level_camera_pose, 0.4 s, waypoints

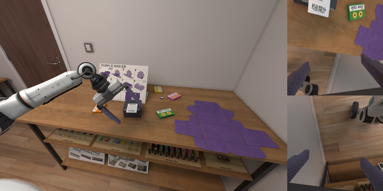R 448 345 -89, 0 100 0, -88 0 48, 128. L -70 358 412, 57 82 1, 79 -55 26, 128. Base. Head 28 32. Camera 534, 0 53 85, 100 0 0
R612586228500600500412500548128 L482589353557582501579445526128 B500500500 E500500

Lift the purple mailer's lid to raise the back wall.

L520596354543590500590457504128
